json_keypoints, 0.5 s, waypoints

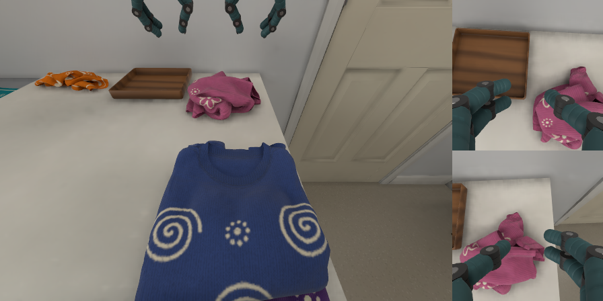R 658 -58 982, 50 1 -87, 2 -100 0, 39, tips 0 -29 145, 12 27 146, -12 28 147. L 663 134 981, 50 1 -86, 1 -100 -1, 39, tips 0 29 145, 12 -28 147, -12 -27 147. Base. Head 0 45. Camera 196 2 1046, 70 0 -71, 0 -100 0
{"right": {"points": [598.6, -59.4, 1086.3, 657.5, -28.9, 982.1, 658.5, -88.0, 982.1], "thumb": [0.0, -28.9, 145.1], "index": [11.5, 27.1, 146.4], "middle": [-11.5, 27.6, 147.1]}, "left": {"points": [602.9, 132.3, 1085.2, 663.4, 104.2, 981.2, 663.0, 163.2, 981.8], "thumb": [0.0, 28.7, 145.4], "index": [11.5, -27.6, 146.7], "middle": [-11.5, -27.2, 146.8]}, "base": [0.0, 0.0, 0.000], "head": [0.001, 0.786]}

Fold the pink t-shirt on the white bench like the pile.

{"right": {"points": [591.8, -61.4, 1090.6, 651.5, -30.8, 986.9, 652.5, -89.5, 986.8], "thumb": [0.0, -28.7, 145.7], "index": [11.5, 27.0, 146.3], "middle": [-11.5, 27.8, 146.3]}, "left": {"points": [596.3, 130.2, 1089.7, 657.7, 102.1, 986.2, 657.3, 161.5, 986.9], "thumb": [0.0, 28.1, 145.5], "index": [11.5, -27.9, 146.7], "middle": [-11.5, -26.8, 146.8]}, "base": [-2.5, -1.1, -0.001]}
